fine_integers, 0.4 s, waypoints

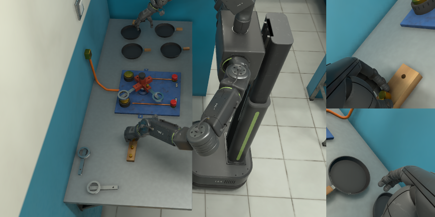R 502 -394 117, 0 0 -100, 97 26 0, 68, tips 13 -1 105, 20 80 105, 5 80 105, -8 34 55, -18 33 50. L 500 300 19, 0 0 -100, -96 27 0, 12, tips 13 -25 105, 20 -49 106, 5 -50 106, -8 -34 56, -18 -33 50. Base. Camera 321 1041 1279, 3 -59 -81, -100 -5 0
50219,-39363,11740,19153,24879,57,6779,1279,-80,10453,1973,7956,10535,514,7962,10523,-824,3377,5532,-1770,3280,5044,50004,30013,1889,19026,-24972,-21,1151,1292,-2541,10466,1987,-4934,10578,500,-4971,10592,-839,-3356,5565,-1753,-3253,4990,0,0,0

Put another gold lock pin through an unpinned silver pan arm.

50226,-39370,11732,19155,24879,58,6769,1291,-108,10449,1969,7974,10533,515,7932,10523,-825,3380,5511,-1749,3280,5058,49978,30056,1867,19036,-24968,-29,0,1290,-3248,10255,1931,-4373,10424,503,-4452,10367,-769,-3361,5520,-1729,-3254,4992,1,-2,-2
